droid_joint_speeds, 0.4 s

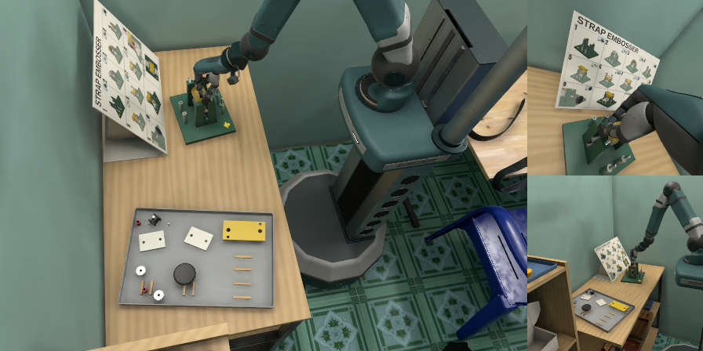R joints 24 28 132 -22 17, 511 -178 170, 17 12 -98, 78 -62 6, 0, tips 15 35 124, 16 56 126, 7 45 64. Torso joints 719. Base. Camera 580 617 1083, -17 -46 -87, -97 21 8

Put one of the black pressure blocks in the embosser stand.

[0.00, 0.07, 0.00, -0.09, 0.00, 1.00, 0.000, 0.000, 0.000, 0.000, 0.000, 0.000, 0.000, 0.000, 0.000, 0.000, 0.000, 0.000, 0.000]
